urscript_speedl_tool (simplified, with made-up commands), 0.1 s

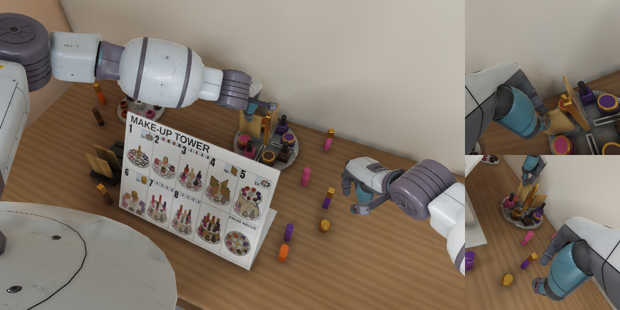R 277 755 427, -1 100 0, -19 0 98, 14, tips 22 34 153, 23 82 155, 9 54 93. L 42 793 744, 2 100 7, -23 7 -97, 0, tips 21 -47 152, 25 -67 155, 9 -55 79. Base. Camera 923, -1 80 60, 100 1 0

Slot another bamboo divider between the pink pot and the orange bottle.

right: speedl(in_tool([0.000, 0.000, 0.000, 0.00, 0.00, 0.00]), a=5)
right: rq_move(227)
right: set_thumb([0.000, 0.000, 0.000])
right: set_index([0.000, 0.000, 0.000])
right: set_middle([0.000, 0.000, 0.000])
left: speedl(in_tool([0.001, 0.004, 0.029, 0.00, 0.00, 0.00]), a=5)
left: rq_move(255)
left: set_thumb([0.000, 0.000, 0.000])
left: set_index([0.000, 0.000, 0.000])
left: set_middle([0.000, 0.000, 0.000])
set_base([0.000, 0.000, 0.00])
